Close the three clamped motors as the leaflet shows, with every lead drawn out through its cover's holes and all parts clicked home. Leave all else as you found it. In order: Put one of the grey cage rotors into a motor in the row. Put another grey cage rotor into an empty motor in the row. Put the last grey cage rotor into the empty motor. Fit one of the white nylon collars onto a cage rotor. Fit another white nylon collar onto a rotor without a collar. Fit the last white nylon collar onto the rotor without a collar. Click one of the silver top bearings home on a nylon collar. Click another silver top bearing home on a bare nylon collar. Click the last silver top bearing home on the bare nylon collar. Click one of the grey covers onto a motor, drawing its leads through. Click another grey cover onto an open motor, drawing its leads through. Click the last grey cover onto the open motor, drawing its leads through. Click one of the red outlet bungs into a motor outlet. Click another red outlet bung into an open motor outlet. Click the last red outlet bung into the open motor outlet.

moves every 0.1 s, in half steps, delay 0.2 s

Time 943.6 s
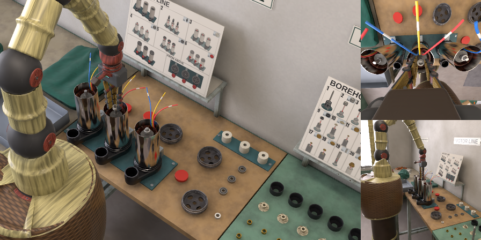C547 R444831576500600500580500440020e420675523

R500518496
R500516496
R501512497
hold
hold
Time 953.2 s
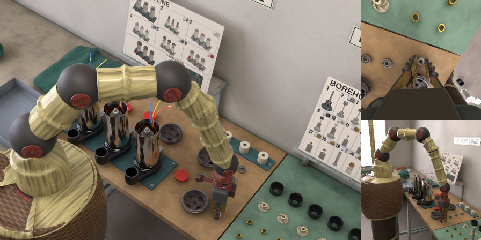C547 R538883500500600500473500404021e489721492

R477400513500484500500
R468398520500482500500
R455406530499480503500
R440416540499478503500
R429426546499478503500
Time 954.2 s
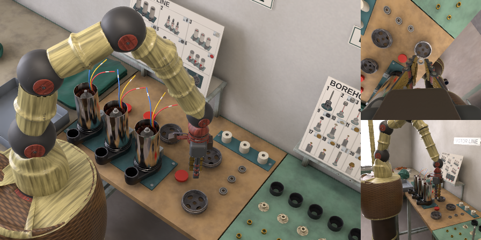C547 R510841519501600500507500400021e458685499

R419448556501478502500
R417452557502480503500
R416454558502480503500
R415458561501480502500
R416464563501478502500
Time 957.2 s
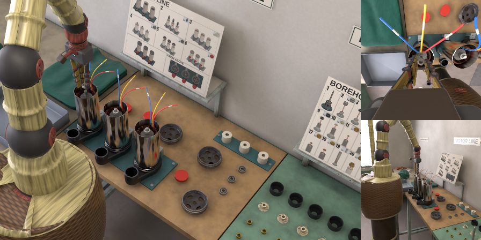C547 R413826598500600500580500440021e405676532

hold
R504498495
hold
hold
hold
hold
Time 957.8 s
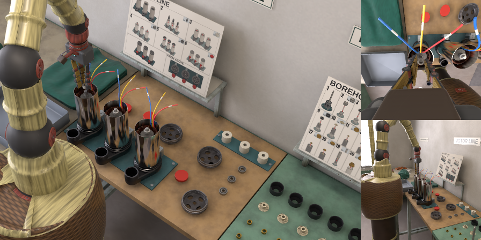C547 R414826598500600500580500440021e405676532

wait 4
R500504496
R500510496
R500514496
R500514496
R500518496
R500520496
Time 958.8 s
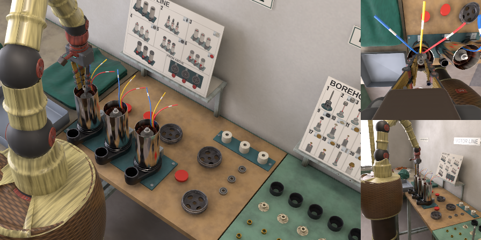C547 R414829598500600500580500440021e406678534

R500520496
R501518497
R501516497
R501512497
R500506496
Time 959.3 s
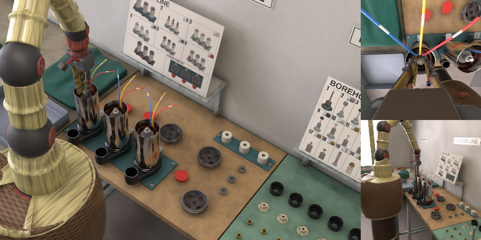C547 R414835598500600500580500440021e406681537

hold
hold
hold
R501500497498500501510
hold
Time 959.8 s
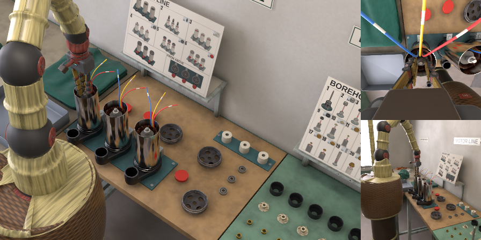C547 R413836598500600500580500440021e406681538

hold
hold
hold
R500494496
R500488496
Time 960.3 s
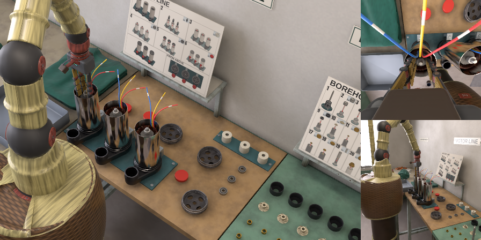C547 R414836598500600500580500440031e406682538

R501480497
R501464497
R503448494
R513440486
R527442474
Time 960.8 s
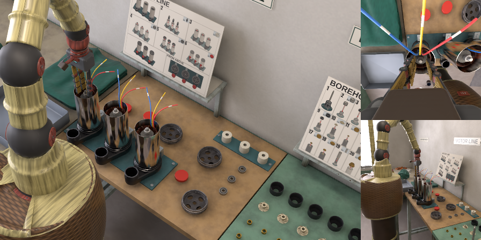C547 R414828597500600500580500440031e406678534

R545454457500500500523
R563468440
R574482427
R579488424
R581492423
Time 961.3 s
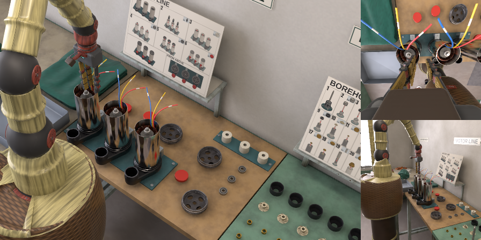C547 R426820586500600501580501440031e410671520

R582494425
R583496427
R585498426
R587498427
R588500428
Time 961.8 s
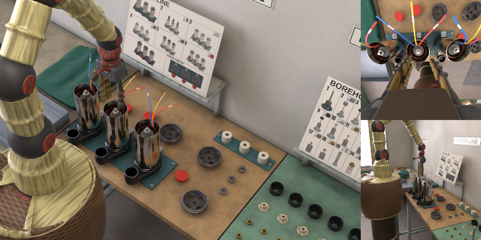C547 R450819565499600501580501440054e416668510

R588504433
R588508435
R583510443
R572510453
R562510463
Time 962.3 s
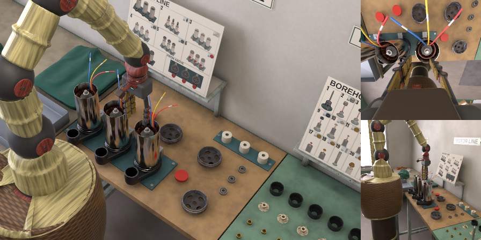C547 R472821549499600501580501440054e425669505

R552510471
R557512471
R570520466
R586526461
R593532462
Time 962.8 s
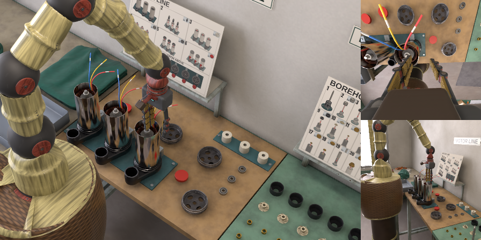C547 R486824542500600501580501440054e436672505

R597536465
R596540467
R595542470
R593544474
R592548476
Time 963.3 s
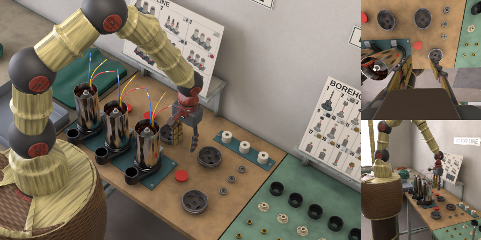C547 R512835533499600500580501440054e455683505

R590550477
R589554478
R583560481501502497500
R570574486
R556586490
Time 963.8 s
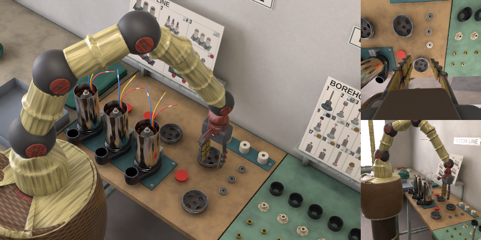C547 R536849527499600500579501439054e474699505

R536590494
R519584497
R508566498
R503542498
R500520500
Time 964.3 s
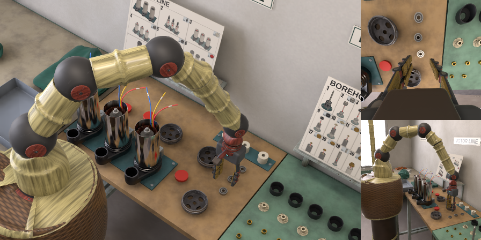C547 R545871526499600500579501439054e487717506

hold
hold
hold
R497498499
hold
R496496500
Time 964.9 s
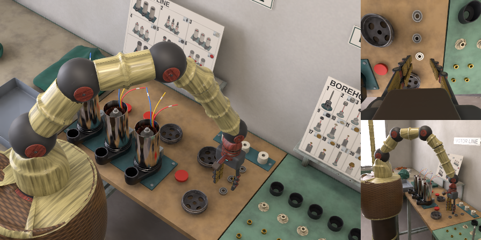C547 R546874526500600501579500439054e488720507

R494496501
hold
hold
hold
R496504500
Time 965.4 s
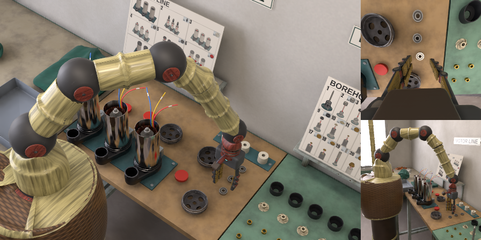C547 R545874526500600501579500439054e487719507

R497514502
R493528504
R493538504
R495540503
R497534502
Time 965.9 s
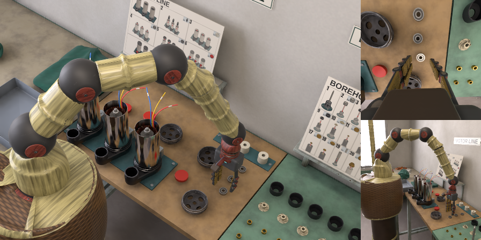C547 R545881527500600500579500439054e489724508

R497524499
R497518499
R497508499
hold
hold
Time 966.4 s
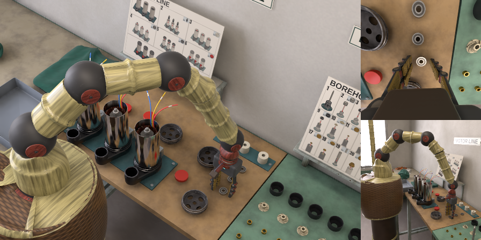C547 R545887527500600500579500439054e491730509

R497494499500500500466
hold
hold
hold
hold
hold
